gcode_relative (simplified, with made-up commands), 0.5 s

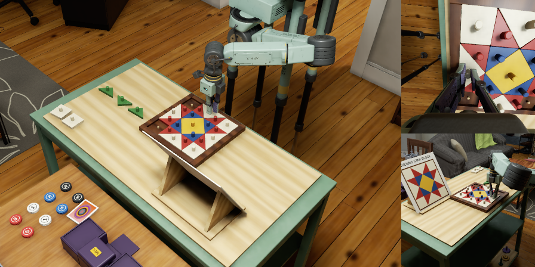R 502 76 880, 0 0 -100, 100 9 0, 10. Base. Camera 1541 945 2038, -54 -48 -69, -68 73 3

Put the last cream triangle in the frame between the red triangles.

G91 G1 X-0.3 Y-0.2 Z-2.4 A0.0 B0.0 C0.0 S6.9
